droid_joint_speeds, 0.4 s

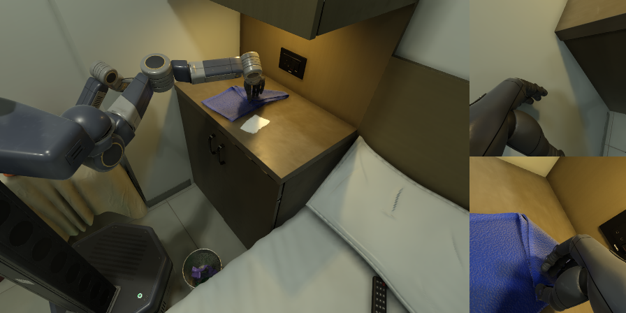R joints 18 103 100 50 -68 -74 -71, 593 -562 844, 7 -2 -100, 100 -4 7, 20, tips 15 30 124, 21 64 125, 4 66 125, -12 66 121, -28 69 109. L joints -38 53 -1 82 -22 -103 28, 530 -74 799, 0 0 -100, -100 0 0, 96, tips 15 12 123, 21 -106 124, 4 -106 125, -13 -107 122, -28 -104 102. Torso joints 357. Camera -321 -631 1417, 69 10 -72, 14 -99 0

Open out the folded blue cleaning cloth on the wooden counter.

[-0.03, -0.07, 0.02, 0.07, 0.05, 0.06, 0.01, 0.77, -0.002, -0.014, 0.003, 0.000, 0.005, 0.004, 0.000, 0.000, 0.000, 0.000, 0.000, 0.000, 0.000, 0.000, 0.000, 0.00, 0.00, 0.00, 0.00, 0.00, 0.00, 0.00, 0.00, 0.000, 0.000, 0.000, 0.000, 0.000, 0.000, 0.000, 0.000, 0.000, 0.000, 0.000, 0.000, 0.000, 0.000, 0.000, 0.000]
